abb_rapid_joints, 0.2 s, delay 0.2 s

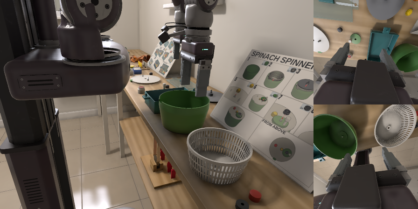R joints -10 -1 39 119 0 23 10, 319 -146 191, 0 0 -100, 0 -100 0, 94. L joints 11 25 19 102 0 33 -11, 441 260 192, 0 0 -100, 0 -100 0, 94. Torso joints 827. Base. Camera 74 -646 364, 25 89 -39, 96 -26 2
T_ROB_R: MoveAbsJ [-9.6,-0.7,39.1,119.0,0.0,22.6,9.6], vmax, fine, tool0;
T_ROB_R: g_MoveTo 94.0;
T_ROB_L: MoveAbsJ [10.9,25.4,19.0,101.9,0.5,33.3,-11.3], vmax, fine, tool0;
T_ROB_L: g_MoveTo 94.0;
Set_torso [827.0];
Set_base [0.0,0.0,0.0];

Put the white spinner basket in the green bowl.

T_ROB_R: MoveAbsJ [-9.9,-1.1,39.2,119.4,-0.2,22.4,10.1], vmax, fine, tool0;
T_ROB_L: MoveAbsJ [11.1,25.0,19.1,102.4,0.6,33.1,-11.6], vmax, fine, tool0;
Set_base [35.5,-20.4,2.7];
